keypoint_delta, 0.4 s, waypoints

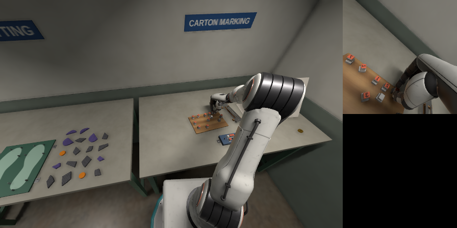R 329 682 661, 0 100 1, -34 -1 94, 0, tips 22 49 176, 23 79 178, 9 61 102, -14 57 91, -30 56 82. Base. Camera 729, 0 74 67, 100 0 0

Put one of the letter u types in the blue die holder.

R503469492498500504503500496t501509498i501491497m500500493r500501494l501502495
